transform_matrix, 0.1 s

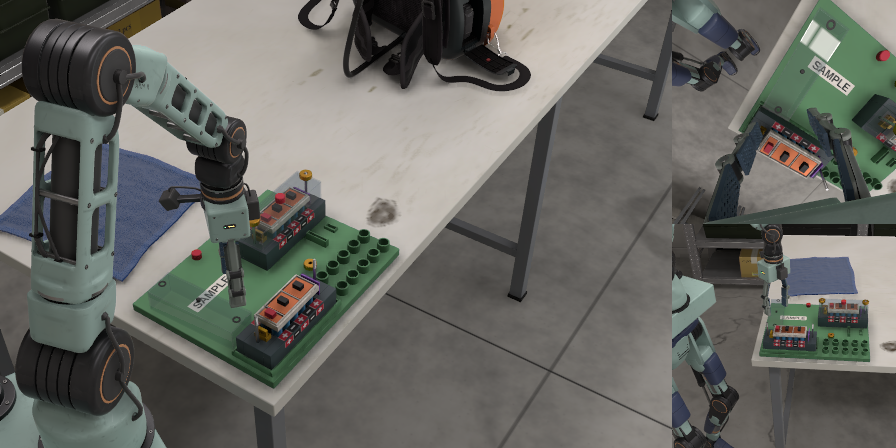R 335 209 1005, 0 -1 -100, 31 95 -1, 69. Base. Camera -101 -791 2066, 40 64 -66, 84 -54 0
matrix: -0.951 0.310 0.004 0.335 0.310 0.951 -0.011 0.209 -0.007 -0.009 -1.000 1.005; gripper: 0.069
base: 0.000 0.000 0.000

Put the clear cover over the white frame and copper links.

matrix: -0.890 0.455 0.007 0.328 0.455 0.890 -0.004 0.221 -0.008 0.000 -1.000 0.996
